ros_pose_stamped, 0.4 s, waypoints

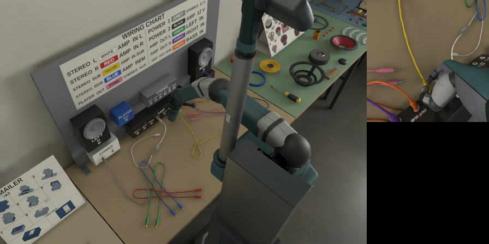R 158 680 46, 59 45 -67, -74 -4 -68, 1, tips 19 34 106, 19 56 108, 6 45 63. Base. Camera -596 -162 1326, 44 46 -77, 72 -70 0
pose: {position: {x: 0.1577, y: 0.6803, z: 0.0463}, orientation: {x: -0.713, y: 0.570, z: -0.099, w: 0.396}}
gripper: {position: 0.0011}
thumb: {thumb_x: 0.0194, thumb_y: 0.0341, thumb_z: 0.1062}
index: {index_x: 0.0186, index_y: 0.0557, index_z: 0.1082}
middle: {middle_x: 0.0062, middle_y: 0.0447, middle_z: 0.0627}
base: {forward: 0.0000, left: 0.0000, turn_left: 0.000}

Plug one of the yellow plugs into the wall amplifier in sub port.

pose: {position: {x: 0.1576, y: 0.6866, z: 0.0466}, orientation: {x: -0.726, y: 0.568, z: -0.114, w: 0.370}}
gripper: {position: 0.0006}
thumb: {thumb_x: 0.0199, thumb_y: 0.0395, thumb_z: 0.1034}
index: {index_x: 0.0195, index_y: 0.0508, index_z: 0.1055}
middle: {middle_x: 0.0062, middle_y: 0.0448, middle_z: 0.0626}
base: {forward: 0.0008, left: 0.0000, turn_left: 0.000}
